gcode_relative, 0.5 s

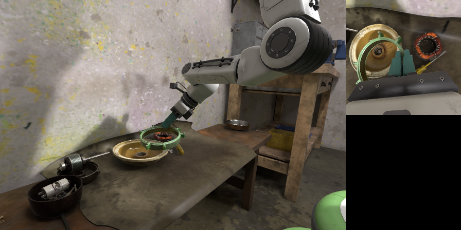R 631 -14 577, 60 27 -75, 43 -90 1, 8. Camera 115 520 766, 66 -73 -20, -74 -67 3

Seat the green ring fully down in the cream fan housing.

G91 G1 X11.9 Y35.1 Z-0.6 A0.0 B0.0 C7.4 S0.0
